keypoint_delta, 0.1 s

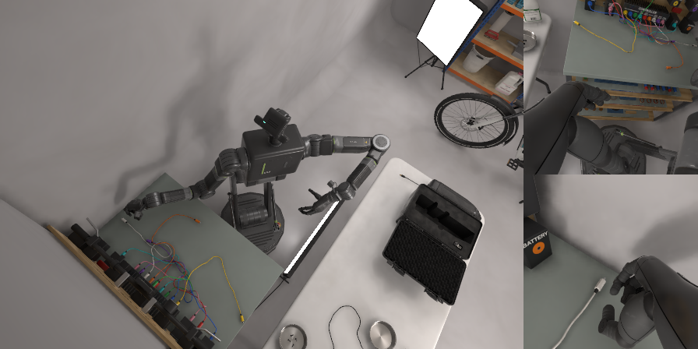R -482 1648 595, -17 93 -34, -90 0 44, 7, tips 17 31 107, 18 62 108, 6 44 69, -10 40 63, -22 39 57. L 421 1462 665, -57 66 49, 43 -27 86, 96, tips 15 12 123, 21 -106 124, 4 -106 125, -13 -107 122, -28 -104 102. Base. Camera 1720, 11 87 48, 99 -13 0

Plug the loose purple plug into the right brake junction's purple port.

R532491472477497500477497518t500497499i499503500m500500504r500500501l500500501 L500500500500500499500500499 B500500500
